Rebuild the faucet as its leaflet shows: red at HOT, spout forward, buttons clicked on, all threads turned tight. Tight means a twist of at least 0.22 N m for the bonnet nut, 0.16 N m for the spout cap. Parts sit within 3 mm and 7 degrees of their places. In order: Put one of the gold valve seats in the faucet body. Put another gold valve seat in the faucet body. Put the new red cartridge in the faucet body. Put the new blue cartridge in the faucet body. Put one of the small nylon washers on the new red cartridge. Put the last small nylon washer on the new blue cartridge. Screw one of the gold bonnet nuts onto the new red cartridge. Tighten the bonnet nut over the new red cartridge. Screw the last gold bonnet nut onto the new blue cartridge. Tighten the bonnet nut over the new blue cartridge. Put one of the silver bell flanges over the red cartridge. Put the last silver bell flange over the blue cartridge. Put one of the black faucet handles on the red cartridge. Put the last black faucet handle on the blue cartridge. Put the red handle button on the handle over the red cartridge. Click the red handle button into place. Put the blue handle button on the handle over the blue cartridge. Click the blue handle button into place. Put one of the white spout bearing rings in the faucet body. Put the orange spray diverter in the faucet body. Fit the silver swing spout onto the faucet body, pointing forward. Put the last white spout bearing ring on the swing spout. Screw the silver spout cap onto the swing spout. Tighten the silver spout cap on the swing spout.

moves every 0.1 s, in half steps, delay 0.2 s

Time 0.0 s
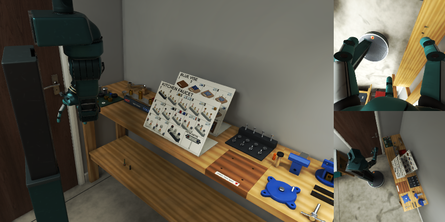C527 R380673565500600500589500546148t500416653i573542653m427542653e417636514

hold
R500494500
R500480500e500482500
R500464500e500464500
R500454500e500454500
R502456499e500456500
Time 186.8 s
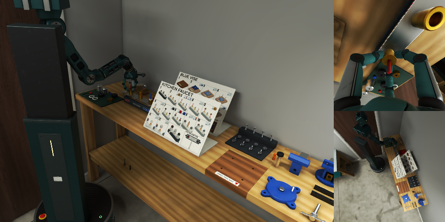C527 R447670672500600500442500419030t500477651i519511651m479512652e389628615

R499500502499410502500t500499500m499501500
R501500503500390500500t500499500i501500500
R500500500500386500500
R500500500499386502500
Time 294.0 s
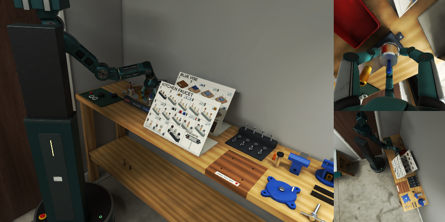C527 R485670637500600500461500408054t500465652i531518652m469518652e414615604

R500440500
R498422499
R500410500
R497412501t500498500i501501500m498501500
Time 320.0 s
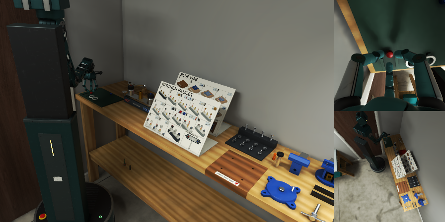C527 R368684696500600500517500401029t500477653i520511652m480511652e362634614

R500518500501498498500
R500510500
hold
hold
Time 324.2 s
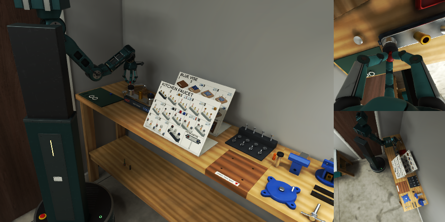C527 R447654672499600500499500400013t500487651i514508651m487508651e398622618

Ri477488485m523489485
Ri477488485m523489485
R499504502i477488485m523489485
R499510502i477488485m523489485
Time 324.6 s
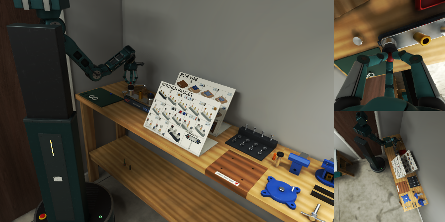C527 R447655672500600500499500400013t500487651i514508651m487508651e398623618

R500512500i477488485m523489485
R500512500i477488485m523489485
R500512500i476488485m523489485
R500512500i476488484m523489485
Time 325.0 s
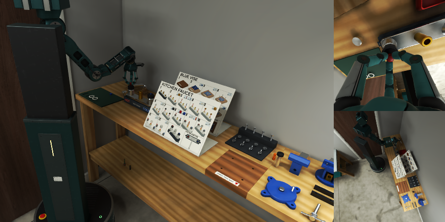C527 R447657672500600500499500400013t500487651i514508651m487508651e397623618

Ri476488484m523489485
Ri476488485m523489485
Ri476488485m523489485
Ri476488485m523489485
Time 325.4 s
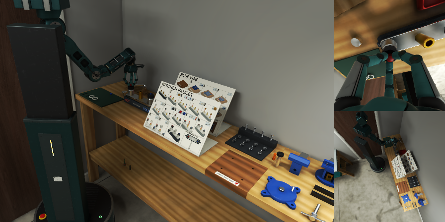C527 R447658672500600500499500400013t500487651i514508651m487508651e397623618

Rt500512494i482491490m518492490
Rt500504498i493497497m506497497
Rt500499500i501500500m499500500
Rt500499500
Rt500498500i501501500m499501500
Rt500498500i502501500m498501500
Rt500497500i503501500m497502500
hold
Rt500497500m499501500
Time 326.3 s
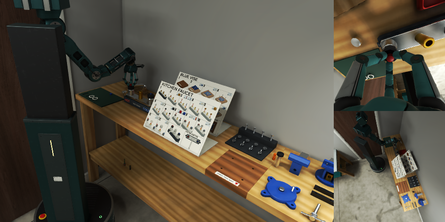C527 R447658672500600500499500400019t500484652i517510652m484509652e397623618

Rt500497500m499500500
Rt500497500
hold
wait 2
R500490500t500499501m499500501
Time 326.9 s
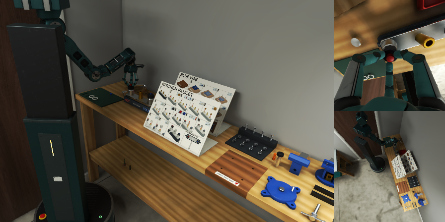C527 R447658672500600500499500400025t500479652i518511652m482510652e397623617

R500482500
R501476498
R501478498
R501486498
hold
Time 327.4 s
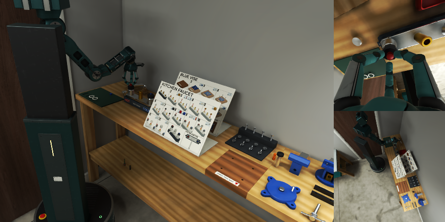C527 R447655672500600500499500400027t500478653i518511652m481511653e398622618

hold
Rt500504500i498499501m503498500
Rt500506500i496498501m505497500
Ri496498500
Rt500506500i495497500m505497500
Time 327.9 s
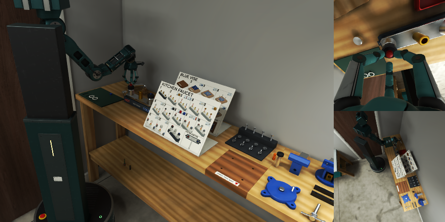C527 R447654672500600500499500400024t500480653i518510653m482510653e398622618

Rt500506500i495497500m505497500
Rt500506500i495497500m505497500
Rt500506499i495497499m506497499
Rt500506499i495497499m506497499
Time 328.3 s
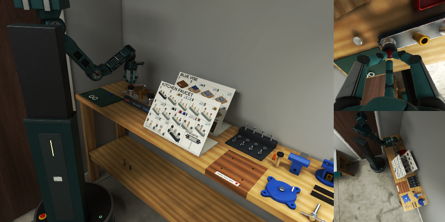C527 R447654672500600500499500400010t500487653i512507653m488507653e398622618

Rt500506500i495497500m505497500
Rt500504500m504498500
Rt500501499i498499499m502499499
R499506502t500506497i493496496m508496496
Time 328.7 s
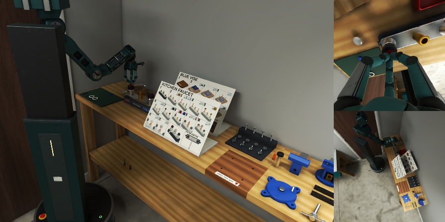C527 R447654672500600500499500400000t500493653i508505653m492504654e398622618

R499512502
R500514500
R500518500
R500524500
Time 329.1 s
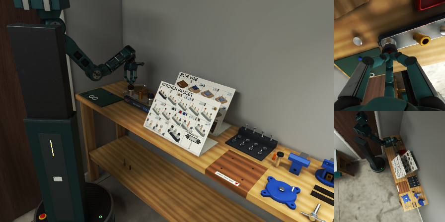C527 R447655672500600500499500400000t500493653i507504653m493504653e398622618

R500530500
R502534501t500505497m506497497
R502538501
R502538501
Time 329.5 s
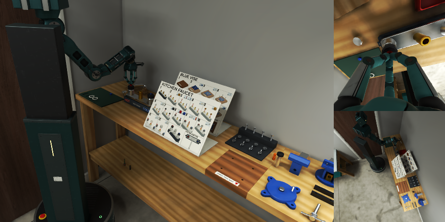C527 R447655672501600501499501400000t500493653i507504653m494504653e398623618

Ri494497498
hold
Rt500504498m505497498
R502536501
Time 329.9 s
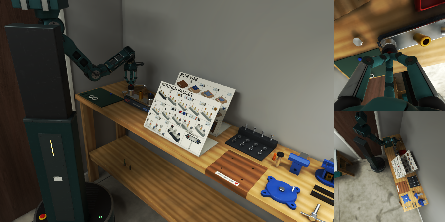C527 R447655672501600501499501400000t500493653i507504652m493504652e398623618

R502524501
R499510502t500504498i495497498
R490490508t500499499i499500499m500500499
R477474514500498500500t500489499i507504499m491505500
